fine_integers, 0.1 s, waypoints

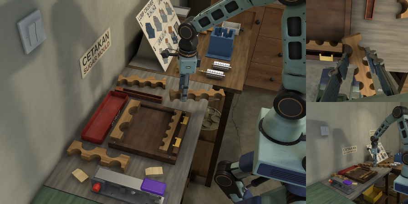R 408 -88 104, 0 -1 -100, 35 -94 1, 43. Base. Camera 250 875 881, 21 -73 -65, -95 -30 3
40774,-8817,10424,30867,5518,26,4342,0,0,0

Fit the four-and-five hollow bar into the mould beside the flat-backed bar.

41694,-7328,10409,31345,847,-7,3354,-5,-15,1
